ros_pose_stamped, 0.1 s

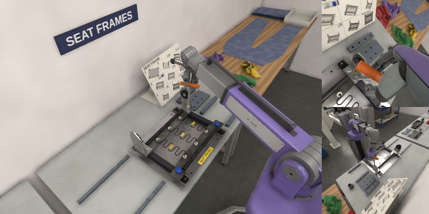R 671 -240 261, -6 26 -96, 21 -94 -27, 37, tips 15 22 122, 21 75 123, 4 72 123, -12 73 119, -27 76 107. Base. Camera 166 605 999, 47 -56 -68, -79 -61 -4
pose: {position: {x: 0.6706, y: -0.2396, z: 0.2605}, orientation: {x: -0.985, y: -0.109, z: 0.015, w: 0.136}}
gripper: {position: 0.0366}
thumb: {thumb_x: 0.0146, thumb_y: 0.0219, thumb_z: 0.1217}
index: {index_x: 0.0210, index_y: 0.0746, index_z: 0.1227}
middle: {middle_x: 0.0041, middle_y: 0.0724, middle_z: 0.1232}
ring: {ring_x: -0.0122, ring_y: 0.0730, ring_z: 0.1191}
little: {little_x: -0.0274, little_y: 0.0757, little_z: 0.1075}
base: {forward: 0.0000, left: 0.0000, turn_left: 0.000}

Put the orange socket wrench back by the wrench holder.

pose: {position: {x: 0.6705, y: -0.2396, z: 0.2597}, orientation: {x: -0.985, y: -0.109, z: 0.015, w: 0.136}}
gripper: {position: 0.0351}
thumb: {thumb_x: 0.0145, thumb_y: 0.0225, thumb_z: 0.1217}
index: {index_x: 0.0212, index_y: 0.0723, index_z: 0.1225}
middle: {middle_x: 0.0040, middle_y: 0.0726, middle_z: 0.1232}
ring: {ring_x: -0.0121, ring_y: 0.0732, ring_z: 0.1191}
little: {little_x: -0.0273, little_y: 0.0758, little_z: 0.1079}
base: {forward: -0.0002, left: 0.0000, turn_left: 0.000}
